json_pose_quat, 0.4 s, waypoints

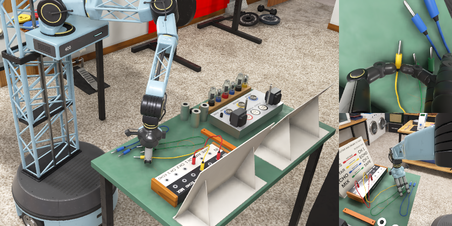R 685 -138 10, -7 2 -100, -56 83 6, 7, tips 0 -10 157, 30 116 164, 0 20 158, -30 117 163. Base. Camera 1485 -1294 1184, -43 71 -55, 83 55 5
{"arm": {"position": [0.685, -0.138, 0.010], "rotation": [0.031, 0.294, -0.955, -0.022], "gripper": 0.007, "thumb": [0.000, -0.010, 0.157], "index": [0.030, 0.116, 0.164], "middle": [0.000, 0.020, 0.158], "ring": [-0.030, 0.117, 0.163]}, "base": [0.000, 0.000, 0.000]}

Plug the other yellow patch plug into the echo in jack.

{"arm": {"position": [0.693, -0.144, 0.051], "rotation": [-0.016, 0.288, -0.957, -0.027], "gripper": 0.000, "thumb": [0.000, -0.007, 0.155], "index": [0.030, 0.119, 0.161], "middle": [0.000, 0.015, 0.157], "ring": [-0.030, 0.115, 0.165]}}
